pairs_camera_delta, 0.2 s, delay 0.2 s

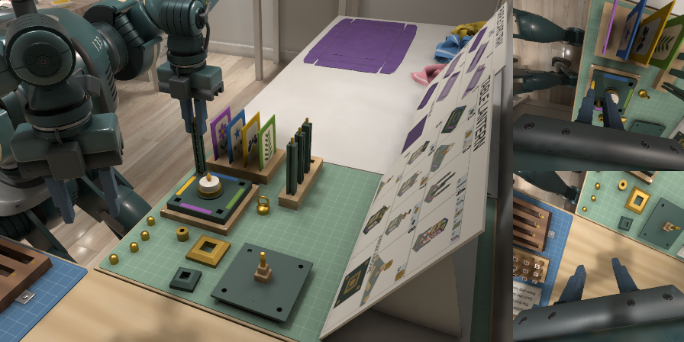R -212 48 574, 4 82 57, 98 -14 14, 45. L -117 -85 864, 3 82 57, 91 21 -36, 15. Base. Camera 563, -3 -82 -57

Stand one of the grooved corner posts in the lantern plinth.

R: position x=+0 y=+0 z=+0 | L: position x=+0 y=+5 z=+4 grip=+15
